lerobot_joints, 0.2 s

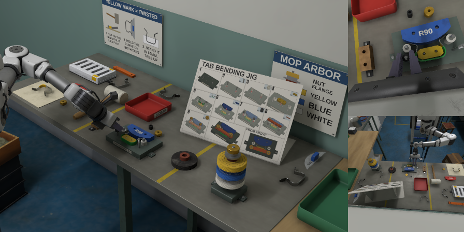R joints -48 97 95 139 130 84 -96, 680 -115 862, 64 0 -77, 0 -100 1, 17. Torso joints 569. Base. Camera -287 -1276 1816, 64 57 -52, 68 -74 2
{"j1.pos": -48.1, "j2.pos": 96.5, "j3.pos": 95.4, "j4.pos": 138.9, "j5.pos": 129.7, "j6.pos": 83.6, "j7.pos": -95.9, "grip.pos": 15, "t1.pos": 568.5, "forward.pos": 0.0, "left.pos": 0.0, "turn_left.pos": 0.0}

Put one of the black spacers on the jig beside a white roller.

{"j1.pos": -48.0, "j2.pos": 96.0, "j3.pos": 96.4, "j4.pos": 138.9, "j5.pos": 130.8, "j6.pos": 83.4, "j7.pos": -96.2, "grip.pos": 0, "t1.pos": 568.6, "forward.pos": 0.0, "left.pos": 0.0, "turn_left.pos": 0.0}
